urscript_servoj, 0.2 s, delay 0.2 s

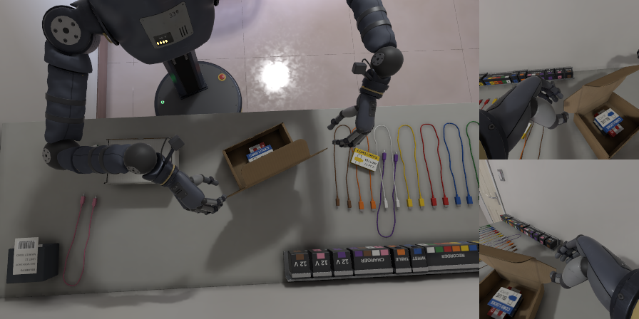R joints 57 39 -47 116 45 -65 72, 578 -60 1052, 18 60 -78, 98 -2 21, 31, tips 15 24 124, 21 70 126, 4 70 126, -12 71 122, -27 73 109. L joints 52 73 -44 96 109 -50 10, 566 318 1029, 3 -60 -80, -97 16 -15, 32, tips 15 -23 124, 21 -70 125, 4 -70 125, -13 -71 122, -27 -73 109. Torso joints 665. Base. Camera 614 -19 1778, -12 7 -99, 41 91 1
servoj([0.9891, 0.6847, -0.8132, 2.0210, 0.7874, -1.1291, 1.2518]) # right
rq_move(173) # right
set_thumb([0.015, 0.024, 0.124]) # right
set_index([0.021, 0.070, 0.126]) # right
set_middle([0.004, 0.070, 0.126]) # right
set_ring([-0.012, 0.071, 0.122]) # right
set_little([-0.027, 0.073, 0.109]) # right
servoj([0.9092, 1.2734, -0.7661, 1.6703, 1.9003, -0.8730, 0.1694]) # left
rq_move(171) # left
set_thumb([0.015, -0.023, 0.124]) # left
set_index([0.021, -0.070, 0.125]) # left
set_middle([0.004, -0.070, 0.125]) # left
set_ring([-0.013, -0.071, 0.122]) # left
set_little([-0.027, -0.073, 0.109]) # left
set_torso([0.665])
set_base([0.000, 0.000, 0.0000])

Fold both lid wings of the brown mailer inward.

servoj([0.9703, 0.6777, -0.7898, 1.8679, 0.9575, -1.0377, 1.1515]) # right
rq_move(174) # right
set_index([0.021, 0.069, 0.125]) # right
set_middle([0.004, 0.070, 0.125]) # right
servoj([0.9383, 1.2511, -0.8030, 1.6880, 1.7495, -0.7837, 0.4882]) # left
rq_move(169) # left
set_middle([0.004, -0.071, 0.125]) # left
set_little([-0.027, -0.072, 0.109]) # left
set_base([0.000, 0.000, -0.0001])
